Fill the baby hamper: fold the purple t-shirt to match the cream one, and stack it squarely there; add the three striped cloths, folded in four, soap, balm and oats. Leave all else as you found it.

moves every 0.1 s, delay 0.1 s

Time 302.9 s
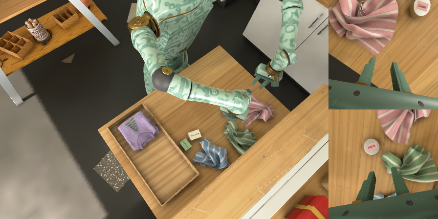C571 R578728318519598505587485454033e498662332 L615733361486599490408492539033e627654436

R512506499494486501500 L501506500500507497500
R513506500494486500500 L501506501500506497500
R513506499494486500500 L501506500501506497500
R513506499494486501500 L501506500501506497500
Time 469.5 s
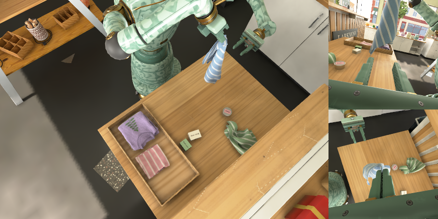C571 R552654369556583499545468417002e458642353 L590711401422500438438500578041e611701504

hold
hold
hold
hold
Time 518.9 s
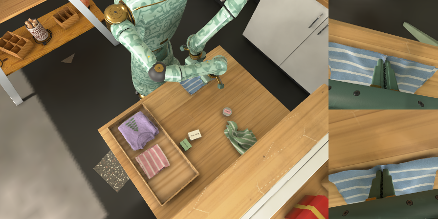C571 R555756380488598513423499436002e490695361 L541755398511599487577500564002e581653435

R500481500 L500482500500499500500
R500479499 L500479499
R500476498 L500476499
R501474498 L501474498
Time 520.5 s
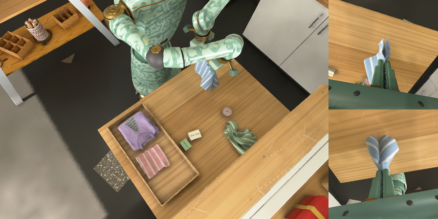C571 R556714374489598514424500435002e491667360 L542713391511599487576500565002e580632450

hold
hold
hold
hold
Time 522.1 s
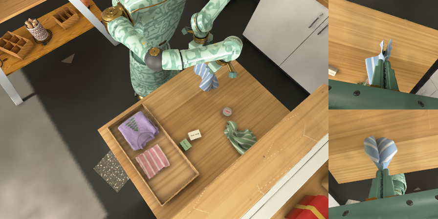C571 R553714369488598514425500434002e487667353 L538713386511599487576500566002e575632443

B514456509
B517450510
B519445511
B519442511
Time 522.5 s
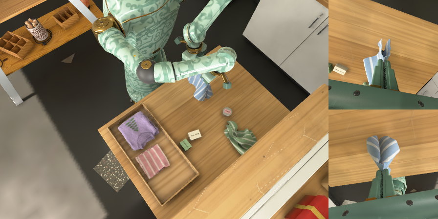C571 R546714356488598513426500433002e481667340 L531713373512599487574500567002e567632433

B520439512
B521438512
B521438512
B520439511
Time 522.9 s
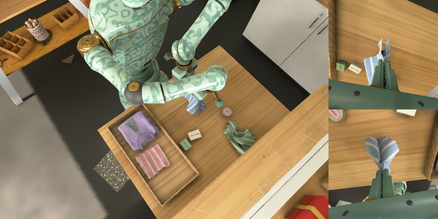C571 R534714333488598513429500430002e468667312 L518713350512599488571500570002e551632408

B519441511
B518445511
B516450510
B515456508
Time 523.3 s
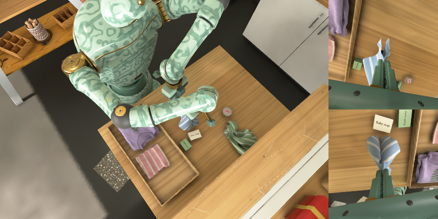C571 R525714314487598513431500428002e460667291 L508713330513599489569500572002e539632390

B512462507
B510470506
B507478504
B504486502
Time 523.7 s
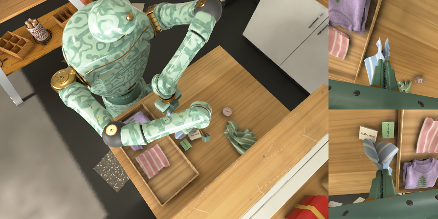C571 R520714303487598513432500426002e456667281 L503713318513599489568499574002e534632381

hold
hold
hold
hold
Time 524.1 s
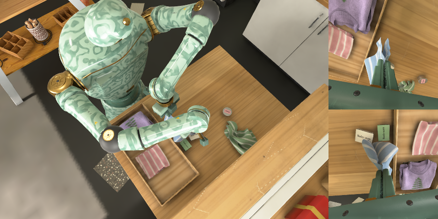C571 R518714300487598512433500426002e455667278 L501713315513599489567500574002e532632378

hold
hold
hold
hold
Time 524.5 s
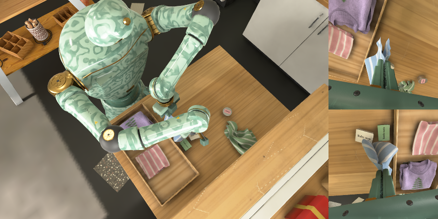C571 R518714300487598512433500426002e455667278 L502713315513599489567500574002e532632378

hold
hold
hold
hold
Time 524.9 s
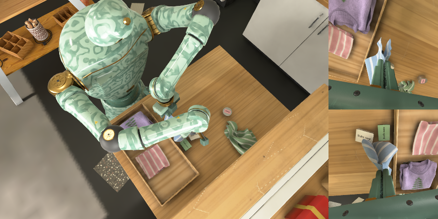C571 R518714300487598512433500426002e455667278 L502713316513599489567500574002e532632378

hold
hold
hold
hold
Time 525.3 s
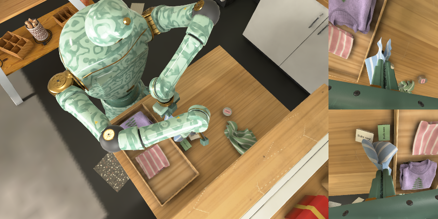C571 R518714300487598512433500426002e455667278 L502713316513599489567500574002e532632378

hold
hold
hold
hold
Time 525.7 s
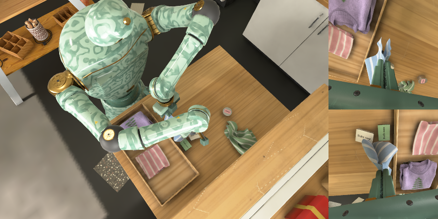C571 R518714300487598512433500426002e455667278 L502713316513599489567500574002e532632378

R494499490498502502500 L495499491498502502500
R488499479497504503500 L490499480497504503500
R484498469496504504500 L486499471496504504500
R481498464496504504500 L484498465496504504500
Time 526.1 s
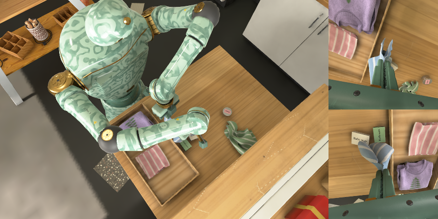C571 R516714296485598510431497428002e453666277 L500712312510599486569503572002e532633376

R479497460496504504500 L483497462495504504500
R476498457496504504500 L481498460495505504500
R474498457495505505500 L478498459495505504500
R473498459495505505500 L476498460495504504500
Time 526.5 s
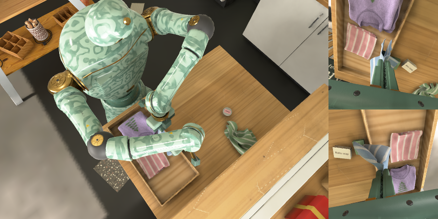C571 R507713279480598506427489433002e446663271 L492712296503598481573511567002e528639367

R472497463496504504500 L475498464495504504500
R471498468496504504500 L473498469494504504500
R469500472495503506500 L471499472494503505500
R468500475494501507500 L469500474493501506500
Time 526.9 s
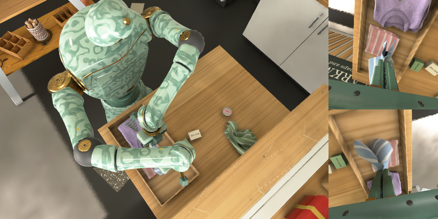C571 R496713263474597502423481439002e437660266 L482711280495597475576520562002e520645357

R468502476494500508500 L467502475493500507500
R468503476494500508500 L467503475493500508500
R469504477494500508500 L468504475493501508500
R470504478494500508500 L470505477493501507500
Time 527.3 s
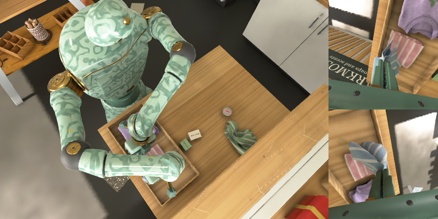C571 R480714250463593493426466442002e428657262 L467713268484593466574534558002e511654349

R474505481494500508500e490501496 L473505480493500507500
R478505483494500508500 L476505483493500508500
R481506486494500508500 L481506486493500508500
R484507488493500508500 L484508488493500509500
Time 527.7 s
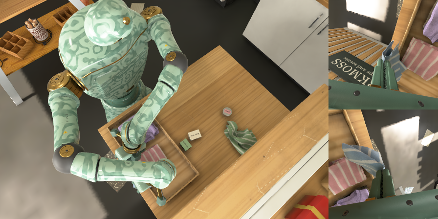C571 R471716243454588486430454445002e425657261 L457715260476588459570545555002e507659346

R487508491493500508500 L487509490493500509500
R490512493493500509500 L489512492493500509500
R492522495493500509500 L492522495493500509500
R495528496493500508500 L495529497493500508500
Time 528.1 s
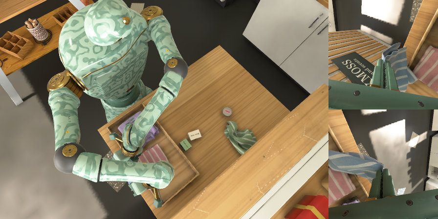C571 R465721238442578477437439451002e428659262 L450720255464578450563561549002e510669344

R498520498496499505500 L497520499495500505500
L498507500498500502500
hold
R499499501
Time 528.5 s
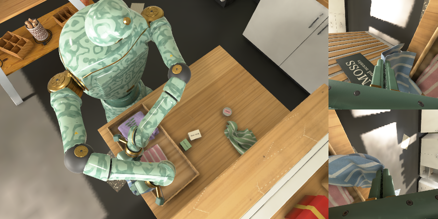C571 R464728237438573473442433454002e430662262 L450727255459573445558567546002e512674345

hold
hold
L500499501
L501499500
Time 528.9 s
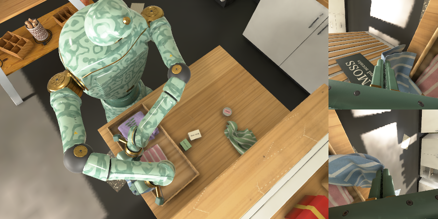C571 R464728237438573473442433454002e430662262 L450727255459573445558567546002e512674344

hold
hold
hold
hold
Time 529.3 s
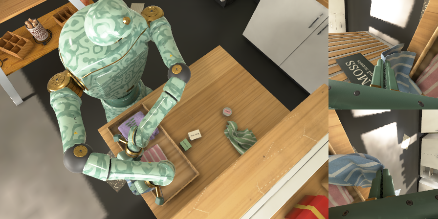C571 R464728237438573473442433454002e430662262 L450727254459573446558567546002e512674345

R504502504 L504502504
R508505507499501500500 L508505508
R513507510 L512507511
R515508512 L514509513e517498507
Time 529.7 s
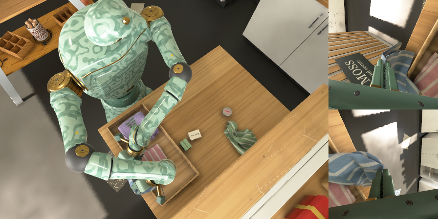C571 R466730239437573473441433455002e434664263 L452729256459573445558567546002e516674346

R516509513 L515509514e518498508
R516509513 L516509514e518500509
R517508514 L517508514501501500500e517500510
R518509515501500499500 L518509515502501499500
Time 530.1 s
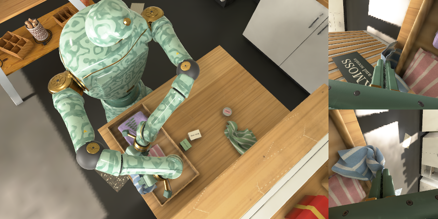C571 R472734243437573473441433455002e439667265 L458732261459573445558567546002e522673349

R519509515502500498500 L519509516502500498500
R520509516502500498500 L520509517502500498500
R520508516501500498500 L519508517502500498500
R519507515501500498500 L518508515
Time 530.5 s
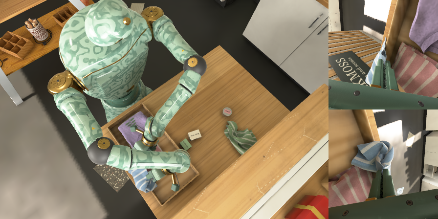C571 R480738250439575475440435453002e446671270 L466736268460575447560565547002e529673354

R515506512501500498500 L514506512501500498500
R511505509501500498500 L511504510502500498500
R505502505 L506502506
R501500502
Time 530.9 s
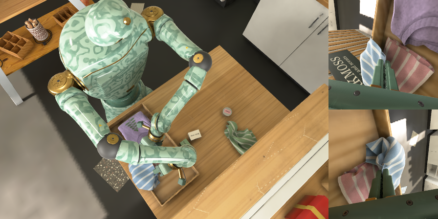C571 R487741255441577476438437452002e451674274 L473739273463577449562562548002e533672357

hold
hold
hold
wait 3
R496489497 L495490498
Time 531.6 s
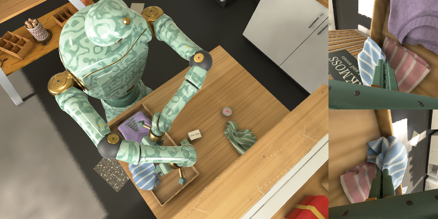C571 R487741256441577476438438452002e451674274 L474739273463578449562562549002e534672358

R492479494500499499500 L491480494
R488471492 L488471492
R487468491501500500500 L486467490
R486467490 L486467489
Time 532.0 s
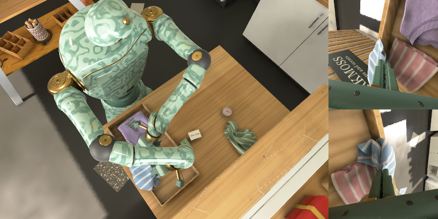C571 R484732253442578476438439452002e447668271 L470730271463578449562561549002e532668356

R485468490 L486469489499500500500
R486471490500499501500 L486471490
R487473491499499501500 L487473490499499501500
R487475491499500502500 L487475490
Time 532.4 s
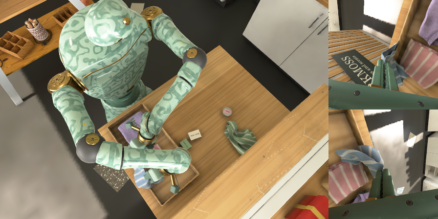C571 R478719248442578476439438451002e441658269 L464718266463577449562562548002e526662354

R486477490 L486477490498500501500
R485482489499500501500 L486481489498500501500
R484488488498500502500e488494496 L484487488498500502500
R479495485497500504500 L479494484497500503500
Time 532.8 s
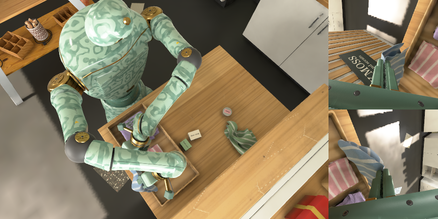C571 R472710243441576475439437452002e436651269 L458709262462576447561564548002e521659351

R475501481496500505500 L475500480496500505500
R474502481496500505500 L474502480495500506500
R478502483496500505500 L477503483495500505500
R487501491497500504500 L487501490496500503500
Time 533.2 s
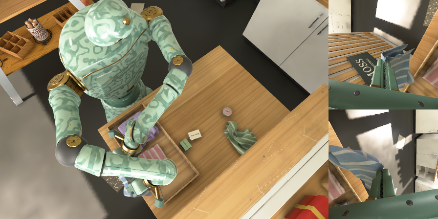C571 R462710236436571471444430455002e430650266 L448709253456570444556570544002e513664346

hold
R500499501 L500499501
hold
hold
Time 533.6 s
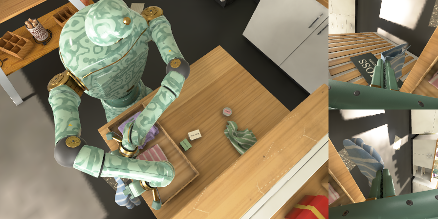C571 R460711234434568470446428457002e429650265 L446709252455568442555572542002e510666345

R500499500
hold
hold
hold
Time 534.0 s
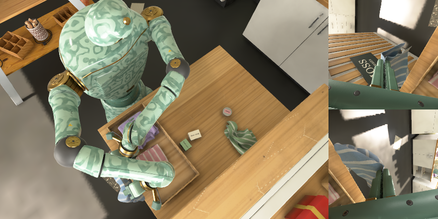C571 R460711234434568470446428457002e429650265 L446709252455568442555572542002e510666345

hold
hold
hold
hold
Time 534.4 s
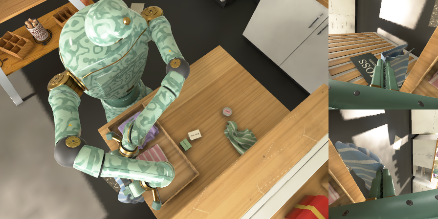C571 R460711234434568470446428457002e429650265 L446709252455568442555572543002e510666345

hold
hold
hold
hold
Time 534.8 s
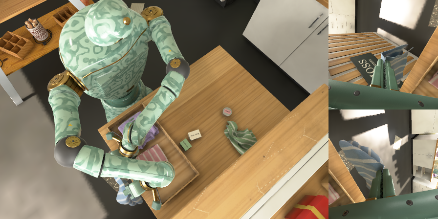C571 R460711234434568470446428457002e429650265 L446709252455568442555572543002e510666345

hold
hold
hold
hold
